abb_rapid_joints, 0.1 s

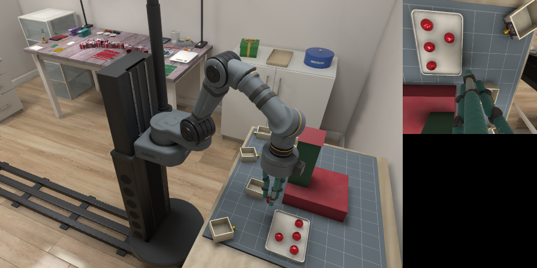R joints 13 9 15 101 -20 74 1, 529 -158 93, 2 0 -100, -69 -72 -1, 25. Torso joints 666. Base. Camera 561 -795 804, -32 73 -61, 92 40 0
MoveAbsJ [12.8,9.0,15.5,101.0,-19.9,73.9,0.9], vmax, fine, tool0;
g_MoveTo 24.9;
Set_torso [665.8];
Set_base [0.0,0.0,0.0];

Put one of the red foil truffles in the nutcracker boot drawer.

MoveAbsJ [7.4,12.5,6.9,113.2,-18.8,70.1,15.8], vmax, fine, tool0;
g_MoveTo 22.6;
